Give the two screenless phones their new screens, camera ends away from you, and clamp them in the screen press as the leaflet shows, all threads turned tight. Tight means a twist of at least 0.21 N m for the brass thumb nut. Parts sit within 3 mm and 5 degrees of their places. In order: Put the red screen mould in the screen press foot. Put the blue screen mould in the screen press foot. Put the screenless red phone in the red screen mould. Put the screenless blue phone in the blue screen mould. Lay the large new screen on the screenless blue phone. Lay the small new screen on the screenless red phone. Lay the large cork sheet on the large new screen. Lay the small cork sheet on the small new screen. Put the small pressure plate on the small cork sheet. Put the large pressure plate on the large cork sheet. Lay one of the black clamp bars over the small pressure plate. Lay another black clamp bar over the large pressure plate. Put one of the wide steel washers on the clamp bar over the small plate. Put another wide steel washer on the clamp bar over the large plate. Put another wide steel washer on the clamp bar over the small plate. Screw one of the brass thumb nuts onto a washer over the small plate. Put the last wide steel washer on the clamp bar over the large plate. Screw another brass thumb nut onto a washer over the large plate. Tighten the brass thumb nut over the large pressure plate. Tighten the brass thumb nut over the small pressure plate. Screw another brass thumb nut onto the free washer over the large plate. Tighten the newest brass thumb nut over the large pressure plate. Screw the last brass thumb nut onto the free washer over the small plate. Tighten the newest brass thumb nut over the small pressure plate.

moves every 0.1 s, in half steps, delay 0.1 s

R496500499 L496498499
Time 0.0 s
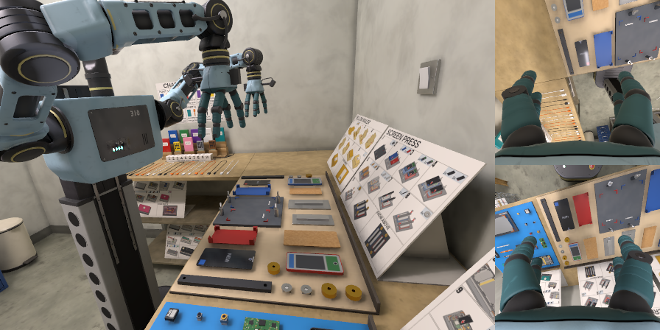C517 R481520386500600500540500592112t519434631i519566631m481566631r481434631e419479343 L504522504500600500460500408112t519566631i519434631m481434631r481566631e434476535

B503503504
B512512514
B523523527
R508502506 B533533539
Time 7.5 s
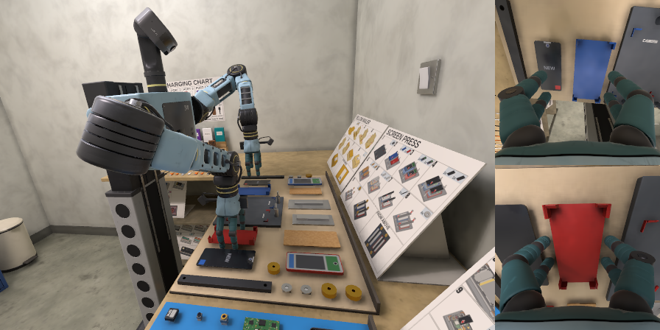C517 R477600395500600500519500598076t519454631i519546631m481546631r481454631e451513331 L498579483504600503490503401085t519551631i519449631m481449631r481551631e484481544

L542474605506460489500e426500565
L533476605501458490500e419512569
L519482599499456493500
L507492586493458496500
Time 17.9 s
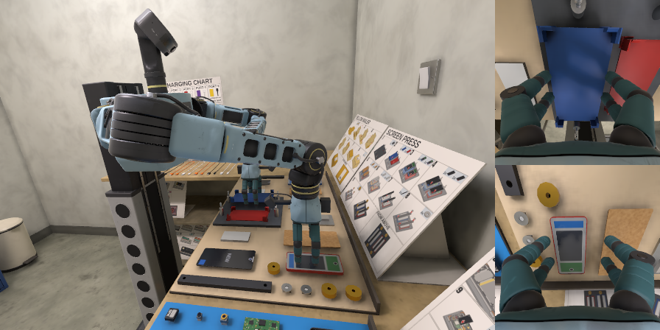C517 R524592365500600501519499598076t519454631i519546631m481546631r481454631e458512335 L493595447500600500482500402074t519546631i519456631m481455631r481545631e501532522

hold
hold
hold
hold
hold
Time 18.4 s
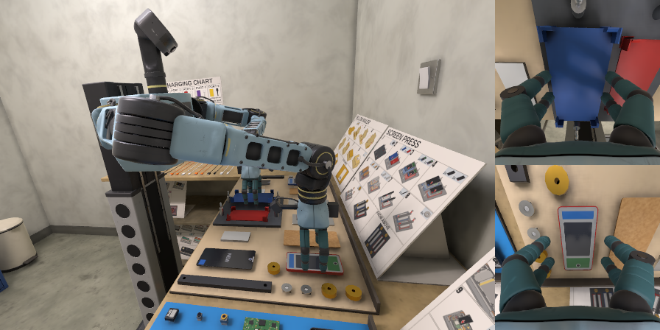C517 R527592362500600501519499598076t519454631i519546631m481546631r481454631e458513336 L493595447500600500482500402074t519546631i519456631m481455631r481545631e501532522

hold
R499498504 L500500503
hold
hold
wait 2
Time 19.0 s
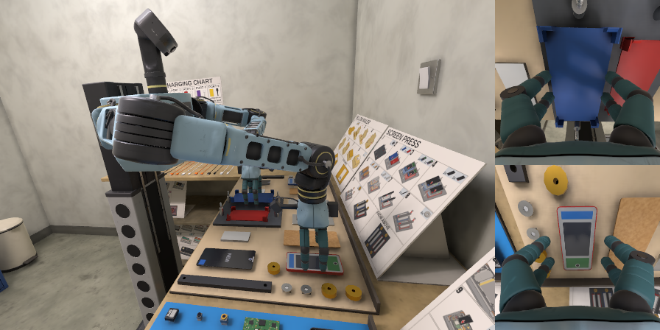C517 R527592363500600500519500598076t519454631i519546631m481546631r481454631e458513336 L493595447500600500482500402074t519546631i519456631m481455631r481545631e501532522

R499506501t500502500i500498500m500498500r500502500 L497502503
R499514501t500506500i500492500m500492500r500508500 L497506503
R499524501t500502500i500498500m500498500r500502500 L497510503
R499528501t500505500i500492500m500493500r500507500 L499512501
R499526501t500501500i500501500m500501500r500499500 L499512501
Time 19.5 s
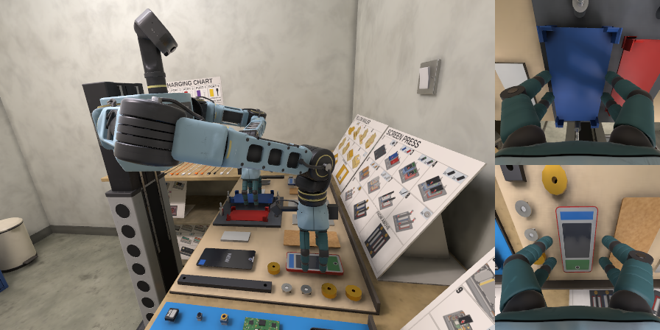C517 R527595363500600501519499598068t519458631i519542631m481542631r481458631e459515336 L493596447500600500482500402074t519546631i519456631m481455631r481545631e501533522

R499522501t500501500i500501500 L499510501
R499516501t500499500m500502500 L497506500
R499510501i500501500 L497504500
Rt500499500
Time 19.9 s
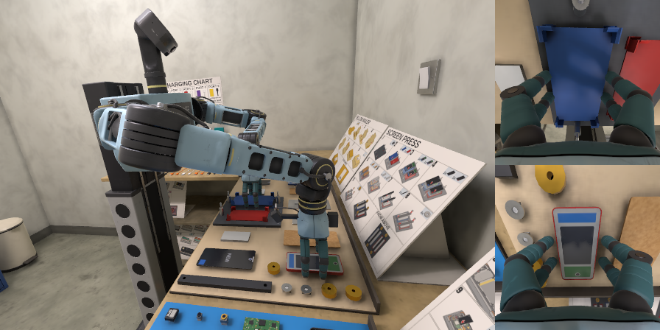C517 R527599362500600500519500598067t519459631i519542631m481542631r481458631e460516337 L493598447500600500482500402074t519546631i519456631m481455631r481545631e501533522

hold
hold
R499498501t500505500i500496500m500496500r500504500 Lt500497500i500505500m500505500r500494500
R500498500 L499496501t500499500i500502500m500502500r500498500
Rt500505500i500495500m500496500r500504500 Lt500501500i500499500m500499500r500501500
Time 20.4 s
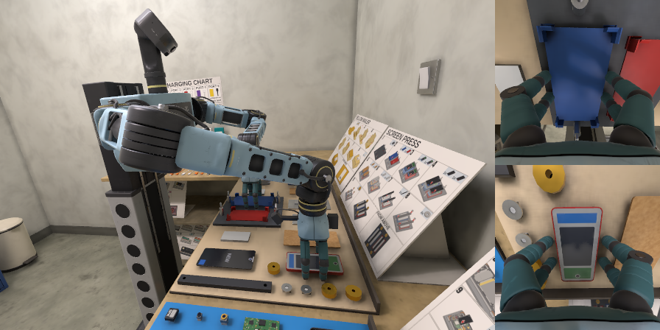C517 R527600362500600500519499598066t519459631i519541631m481542631r481458631e460516337 L493598447500600500482500402074t519546631i519456631m481455631r481546631e501533522

Rt500504500i500495500m500496500r500505500 L500494503t500503500i500497500m500497500r500503500
Rm500495500r500505500 L508486509t500505500i500495500m500495500r500505500
Rt500503500i500495500 L518474516
R499490501t500507499i500490499m500490499r500509499 L534466528t500502500i500496500m500496500
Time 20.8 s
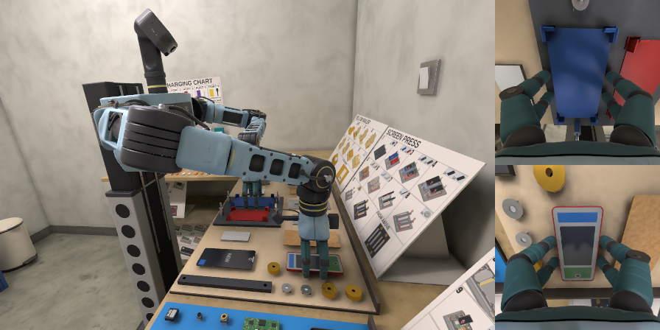C517 R527600362500600500519499598058t519464631i519537631m481537631r481463631e460516337 L494597447500600500482500402080t519549631i519453631m481453631r481548631e501533523

R497482503t500509499i500486498m500487498r500513498 L549466538
R491472511e501480499 L563470550
R483468525e499478499 L575474558
R471462545499500501500 L580480561
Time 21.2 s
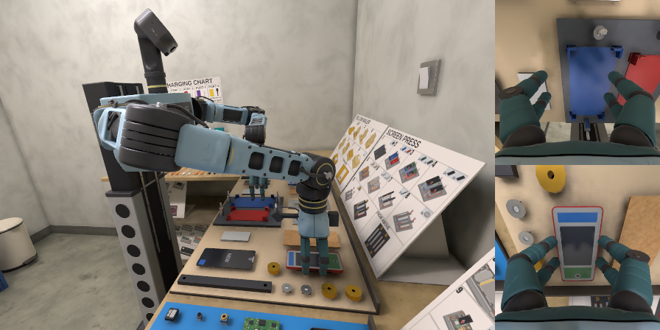C517 R527597363500600500519499598055t519465631i519536631m481536631r481464631e459515337 L501592453500600500482500402085t519551631i519450631m481449631r481551631e500529529

R459462563 L582486563
R447462580 L582492563
R439462592 L583496564
R436464600 L583500564
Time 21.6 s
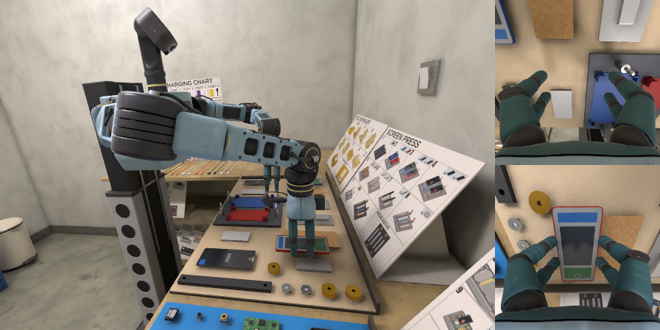C517 R521591372500600500519500598055t519465631i519536631m481536631r481464631e458511336 L516589463499600500482500402085t519551631i519449631m481449631r481551631e497525537

R433466603 L582502563
R433470603e517484514 L582506563
R433474603e523484520 L582508563
R433480603e530486527 L582510563
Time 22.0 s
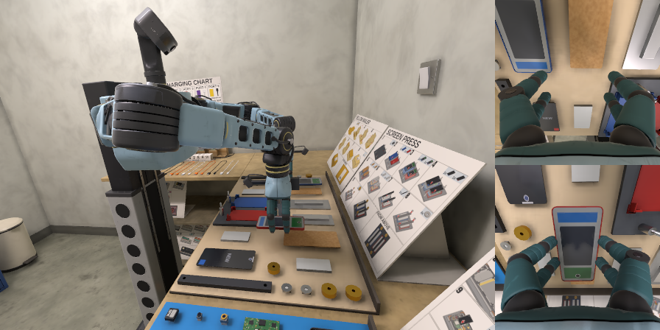C517 R510586389500600499519501598055t519465631i519536631m481536631r481464631e459509337 L530589474499600500482500402085t519551631i519449631m481449631r481551631e495524541

R433488603e538492538 L579510563
R433498603e541494541 L572510556
R434508601 L561510547
R440524590 L545508534
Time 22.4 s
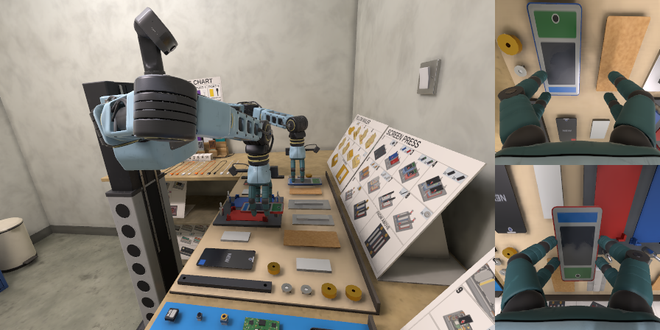C517 R499583407500600499519501598055t519465631i519536631m481536631r481464631e465506342 L544591485499600500482500402085t519551631i519449631m481449631r481551631e495524542

R449536576 L531506523
R460542556
R472540539 L506500503
R484526521
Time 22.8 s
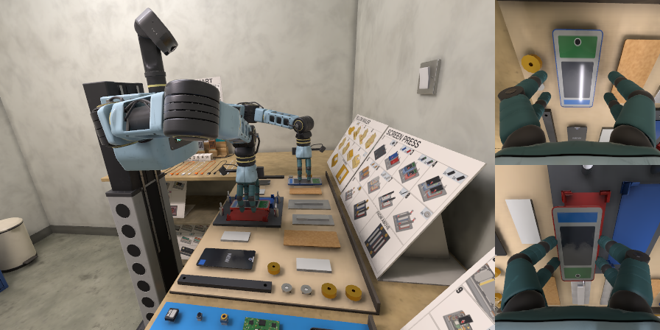C517 R489590422500600499519501598055t519465631i519536631m481536631r481464631e473510352 L551593490499600500482500402085t519551631i519449631m481449631r481551631e495525541

R491514508
hold
hold
hold
